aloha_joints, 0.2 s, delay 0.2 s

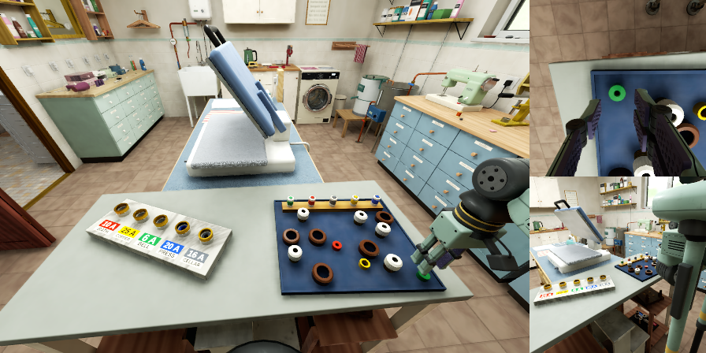R joints 112 102 -79 106 105 -97 -4, 479 -396 72, 0 0 -100, 0 100 0, 39. Torso joints 579. Base. Camera 243 -1 503, 80 -1 -60, -1 -100 0
[1.959, 1.788, -1.371, 1.849, 1.836, -1.697, -0.071, 0.33, 0.579, 0.000, 0.000, 0.000]

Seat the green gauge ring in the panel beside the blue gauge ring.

[1.961, 1.749, -1.411, 1.874, 1.789, -1.664, -0.061, 0.33, 0.579, 0.000, 0.000, 0.000]
